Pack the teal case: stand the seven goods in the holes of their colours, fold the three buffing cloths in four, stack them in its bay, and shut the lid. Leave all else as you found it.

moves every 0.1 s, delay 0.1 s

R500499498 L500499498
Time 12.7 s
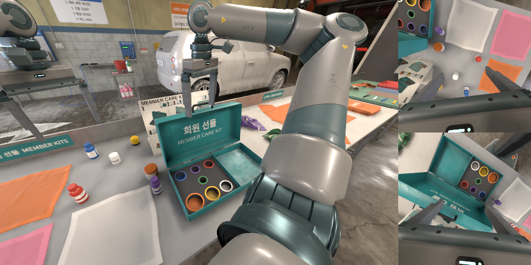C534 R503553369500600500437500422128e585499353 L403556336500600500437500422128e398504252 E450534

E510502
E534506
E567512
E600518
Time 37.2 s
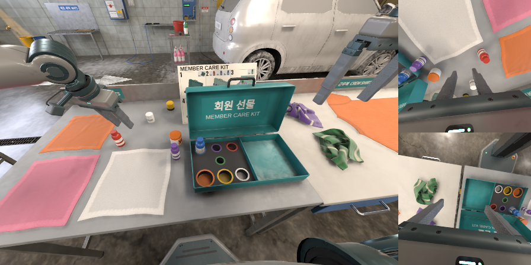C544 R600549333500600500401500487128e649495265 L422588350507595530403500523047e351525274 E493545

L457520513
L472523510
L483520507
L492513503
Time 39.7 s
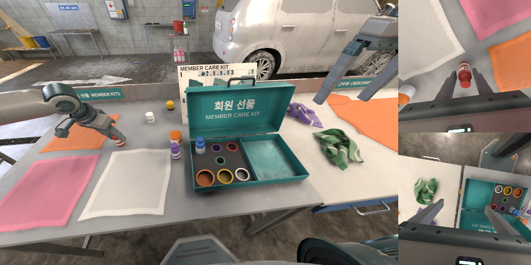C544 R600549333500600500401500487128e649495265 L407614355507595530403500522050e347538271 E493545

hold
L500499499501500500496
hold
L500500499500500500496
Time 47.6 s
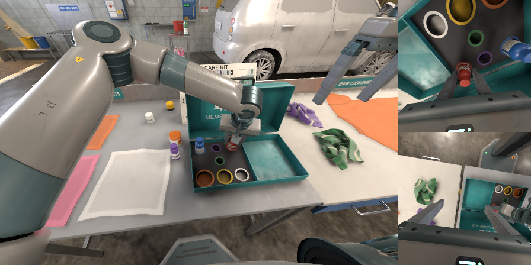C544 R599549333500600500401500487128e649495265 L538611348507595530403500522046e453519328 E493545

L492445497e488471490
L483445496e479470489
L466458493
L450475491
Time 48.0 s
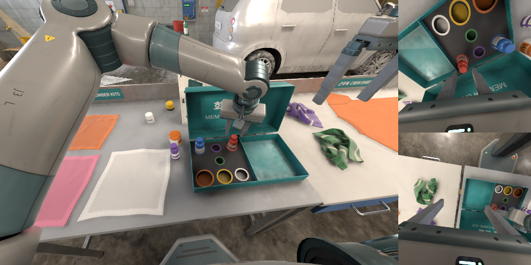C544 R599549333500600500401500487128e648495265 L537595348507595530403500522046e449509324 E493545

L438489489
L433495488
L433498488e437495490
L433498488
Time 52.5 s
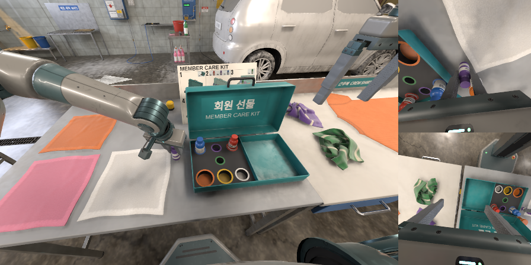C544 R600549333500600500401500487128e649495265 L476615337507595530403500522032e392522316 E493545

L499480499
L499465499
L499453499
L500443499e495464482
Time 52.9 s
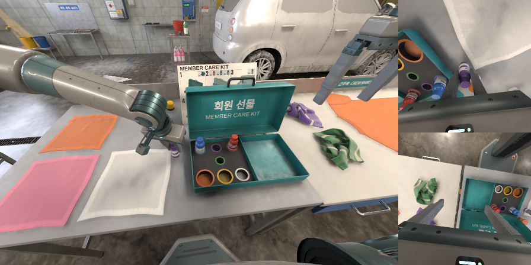C544 R600549333500600500401500487128e649495265 L476608337507595530403500522032e391519314 E493545

L502438499e497461480
L512441501e508463486
L526450503e522469496
L542467506e540477509
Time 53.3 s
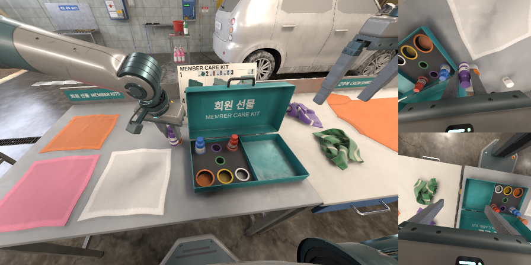C544 R600549333500600500401500487128e649495265 L480587338507595530403500522032e393504308 E493545

L555483508
L562493509
L565498509501500499500
L565499509
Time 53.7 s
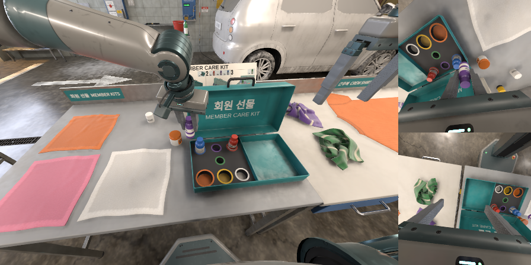C544 R600549333500600500401500487128e649495265 L496583341506595529403499522032e406500313 E493545

L563502509e562502516
L554515509e556509516
L543530508e546517516
L526542506
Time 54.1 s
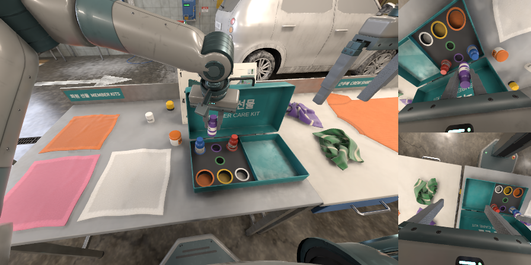C544 R600549333500600500401500487128e649495265 L517587345506595530402499522032e431502321 E493545

L512546504
L502540502
L499530500
L499517499
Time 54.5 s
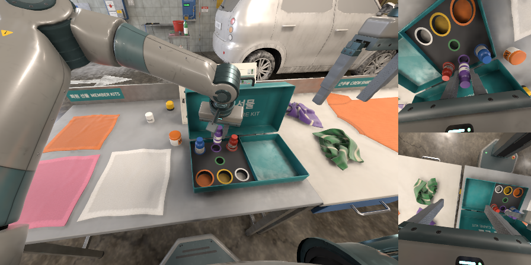C544 R599549333500600500401500487128e649495265 L521600346507595530403500522032e435509324 E493545

hold
hold
hold
hold
hold
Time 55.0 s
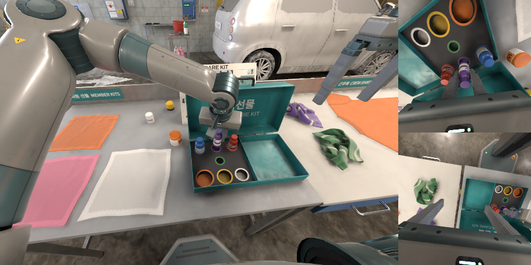C544 R600549333500600500401500487128e649495265 L521603346507595530403500522032e435512325 E493545

hold
L499505500
L499512500
L498516499
L498516499
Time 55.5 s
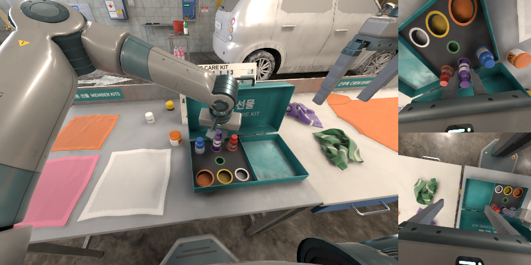C544 R600549333500600500401500487128e649495265 L521605346507595530402500522032e436513326 E493545

L499513499e503507503
L499511499
L499510499
L499510499
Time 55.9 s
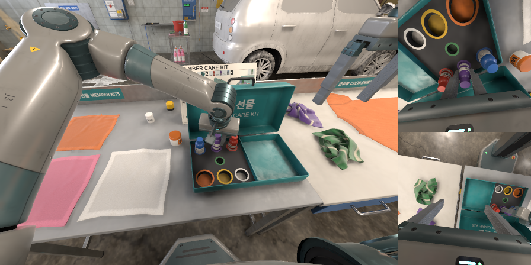C544 R600549333500600500401500487128e649495265 L521611346507595530403500522032e436516327 E493545

L499510499
L500509499
hold
hold
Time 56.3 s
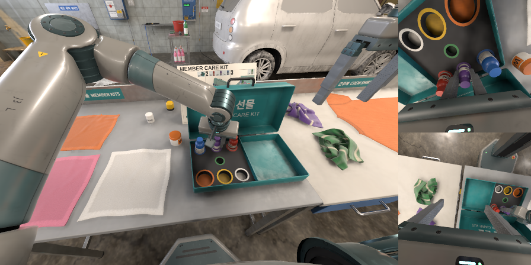C544 R600549333500600500401500487128e649495265 L521614346507595530403500522032e437518328 E493545

L499500499
hold
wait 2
L499500499500500500512
hold
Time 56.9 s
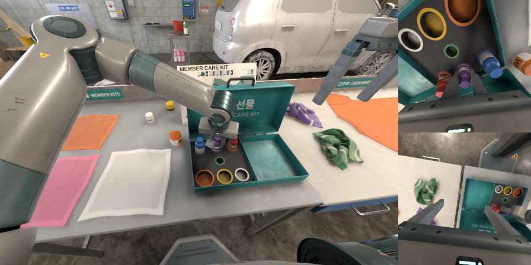C544 R600549333500600500401500487128e649495265 L521614346507595530403500522038e437518328 E493545

hold
hold
L499490499
L499479499
L499464499
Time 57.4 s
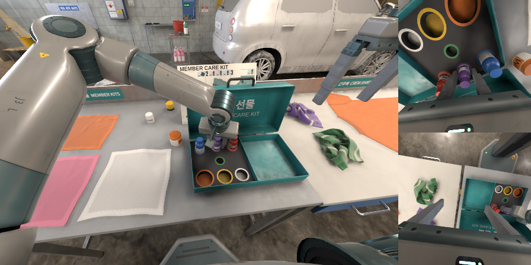C544 R600549333500600500401500487128e649495265 L521612346507595530403500522044e437517327 E493545

L499452498e493473489
L495443498500502500500e488469486
L490441497500506500500e480469484
L480455496500512500500
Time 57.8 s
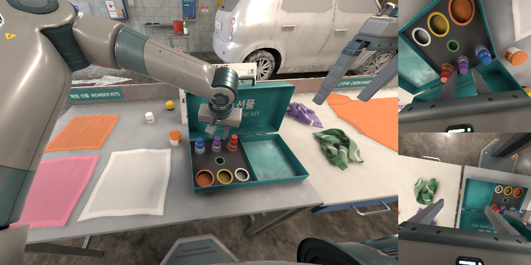C544 R600549333500600500401500487128e649495265 L520598346507595530403500523044e434510324 E493545

L470474494501518500500
L463490493501521499500
L460497492501523499500
L460499492500523499500
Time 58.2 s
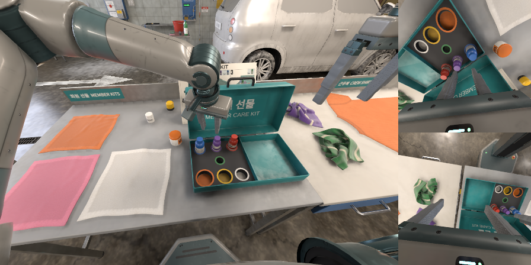C544 R599549333500600500401500487128e649495265 L509589344515595529411500545044e416506320 E493545

L460500491501524500500
L460501491501524500500e446516486
L460501491501524500500e447515483
L460500491500523499500
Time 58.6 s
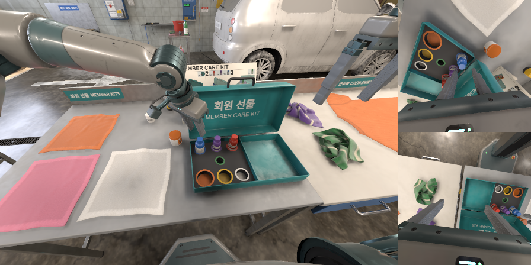C544 R600549333500600500401500487128e649495265 L496589342523594525426500568044e398512315 E493545

L460500491500523500500
L461500492501524500500
L463500494501524500500
L468501499501524499500
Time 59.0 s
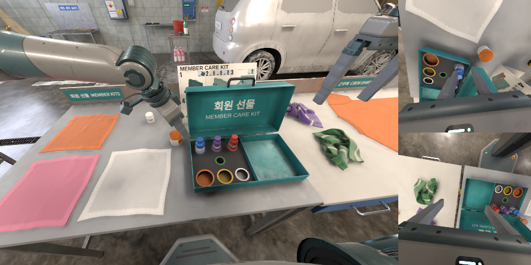C544 R600549333500600500401500487128e649495265 L485589340528594519444500583044e386516310 E493545

L474501504500524499500
L481501510500524499500
L485501512500524499500
L487502514500524499500e495516501
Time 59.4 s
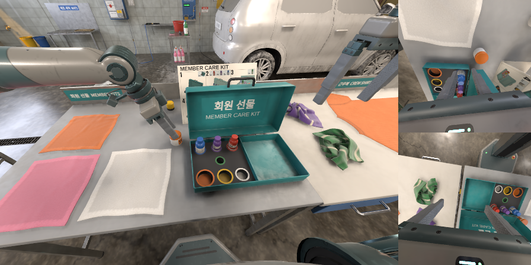C544 R600549333500600500401500487128e649495265 L477590342534594509472501596044e375526305 E493545

L486502514500523499500
L486502515500523499500
L486502514501523499500
L486502514501524499500
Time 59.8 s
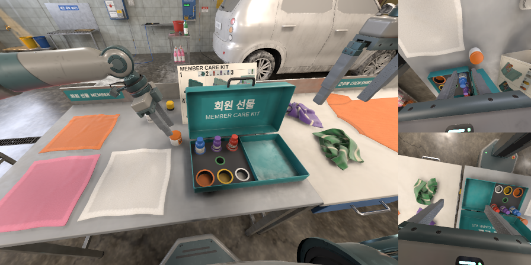C544 R600549333500600500401500487128e649495265 L473591346536593501495501600044e374529305 E493545

L486502514501524500500
L486501514500524500500
L486501514500524499500
L486501515500524499500e512508511
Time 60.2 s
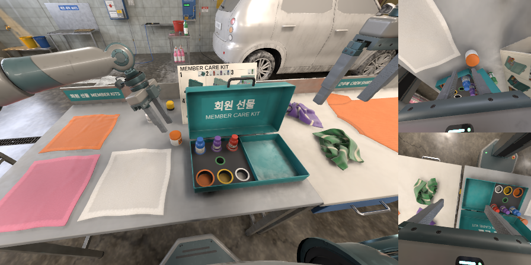C544 R600549333500600500401500487128e649495265 L468591352535593490526501597044e376535308 E493545

L486502515501524499500
L488502515501524499500
L491502515500524499500
L495502515500523500500
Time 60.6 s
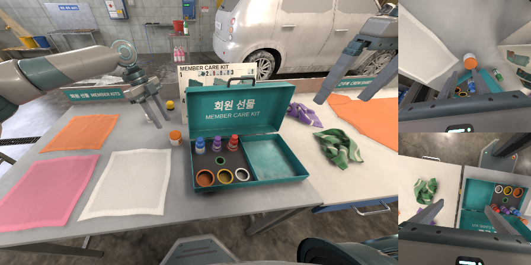C544 R600549333500600500401500487128e649495265 L464592356533593482548500587044e378537311 E493545

L498502516500523500500
L500501517500523500500
L501502517500524500500e534502520
L501502517500524500500e535502519
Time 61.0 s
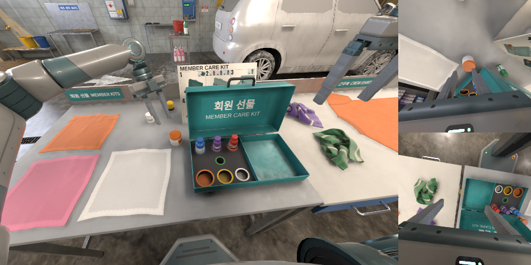C544 R600549333500600500401500487128e649495265 L463593363527592472572500569044e389540318 E493545

L501502517500524500500e537499518
L501502517500523500500
L500501517500523500500
L500501517500524499500
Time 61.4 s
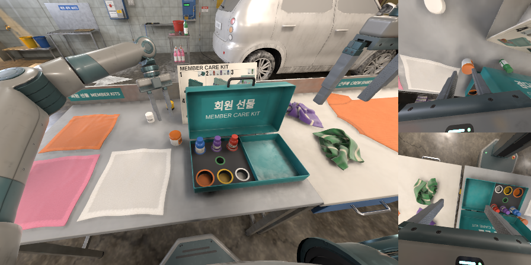C544 R600549333500600500401500487128e649495265 L464593369518592465588501547044e401539324 E493545

L500502517500524499500e541496514
L500502516500522500500e541491512
L500500515501520500500
L500500512501516500500
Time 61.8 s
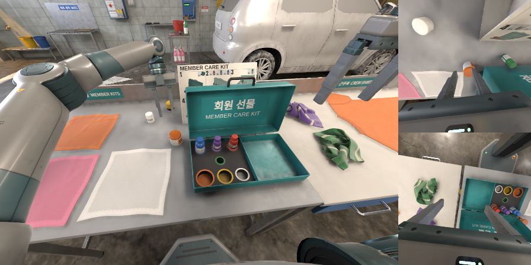C545 R600549333500600500401500487128e649495265 L464594374510592461597500525044e410538327 E493545

L499500508501512500500
L499500504
hold
hold
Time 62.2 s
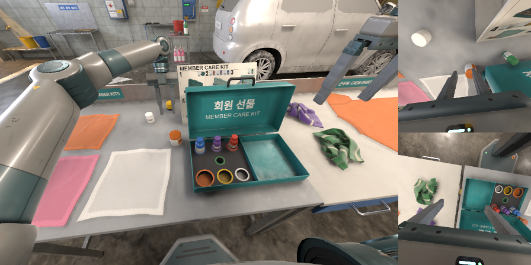C545 R600549333500600500401500487128e649495265 L464595377505592460599500513044e418537329 E493545

L499499499500500500500
hold
hold
hold
L498499499
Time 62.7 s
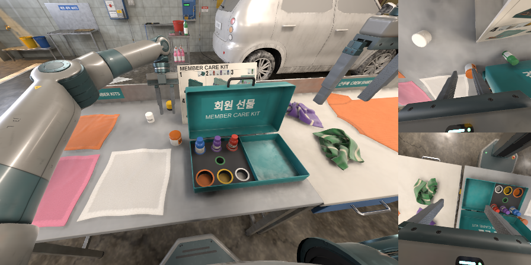C544 R600549333500600500401500487128e649495265 L464595377505592460599500512044e419537329 E493545

L496499498 B500500498
L493499497500499500500 B500500495
L490499496500498500500 B500500493
L487499495500497500500 B500500491
L483499495500497500500 B500500488
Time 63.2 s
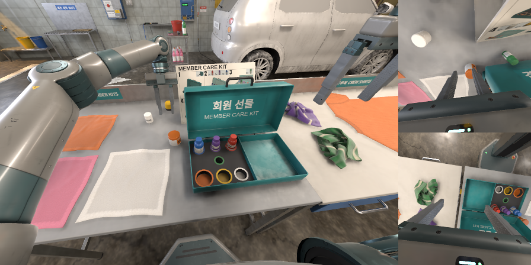C545 R600549333500600500401500487128e649495265 L463595377505592460599500513044e417537329 E493545

L480500493500497500500 B500500486
L477499492500496500500 B500500484
L475499491500496500500e476498492 B500500482
L473499490500495500500 B500500480
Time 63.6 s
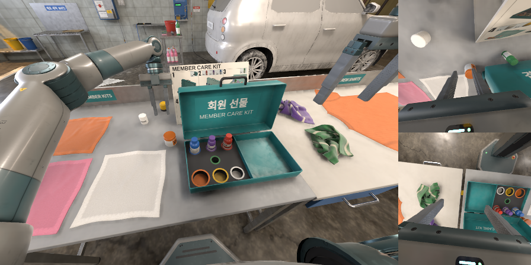C544 R600549333500600500401500487128e649495265 L457595375507592461599500517044e410538327 E493545

L471499489500495500500 B500500479
L469499488500494500500 B500500479
L468499488500494500500 B500500478
L466499487500494500500 B500500476
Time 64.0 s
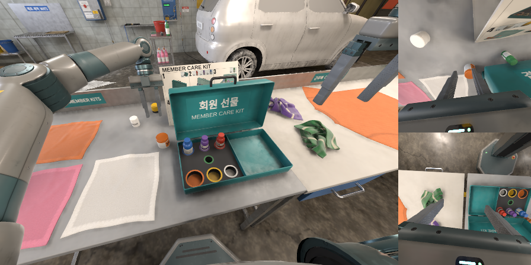C544 R600549333500600500401500487128e649495265 L448595372509592461597500523044e400538324 E493545

L466499486500494500500e469500484 B500500475
L466499485500494500500e470499484 B500500476
L466499484500494500500e469498481 B500500476
L467499483500494500500 B500500476
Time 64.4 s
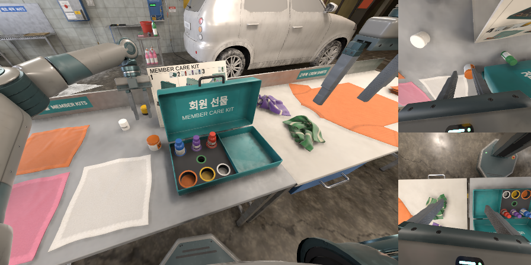C544 R600549333500600500401500487128e649495265 L437595368511592462596500529044e389538318 E493545

L468499483500494499500 B500500477
L469499483500494499500 B500500478
L471500484500494500500 B500500479
L473500484500495500500 B500500480
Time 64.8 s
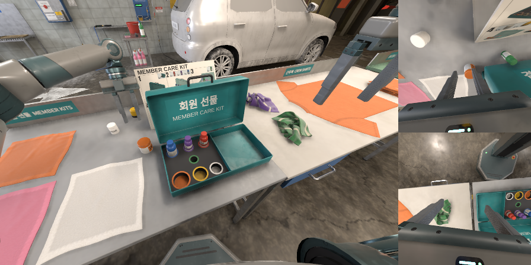C544 R600549333500600500401500487128e649495265 L427595363515592463593500536044e379538311 E493545

L475499485500495500500 B500500481
L477499486500496500500 B500500483
L479499487499496500500 B500500485
L482500488499497500500e487499487 B500500487
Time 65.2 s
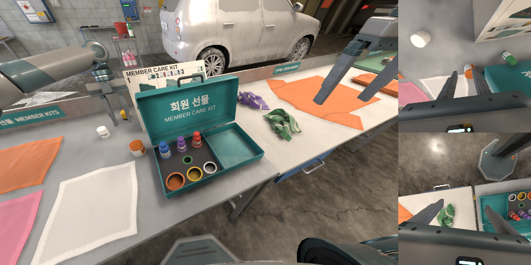C544 R600549333500600500401500487128e650495264 L417595358517592464591500542044e370539304 E493545

L485500490500497500500 B500500489
L488499492500498500500 B500500491
L491499493500498500500 B500500494
B500500497
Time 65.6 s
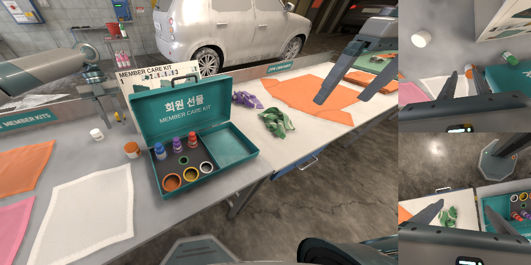C544 R600549333500600500401500487128e650495265 L413595355518592465589500545044e366538300 E493545

L497499497
hold
hold
hold
